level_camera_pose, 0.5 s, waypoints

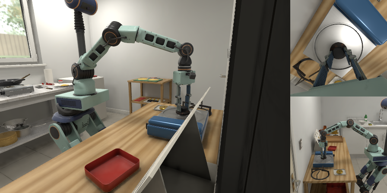R 192 246 776, 0 100 -1, -88 0 -47, 42. Base. Camera 354, 0 24 97, 100 2 0
R548562444500600499412500453042 B500500500

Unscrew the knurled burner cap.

R548561444501600500470500405033
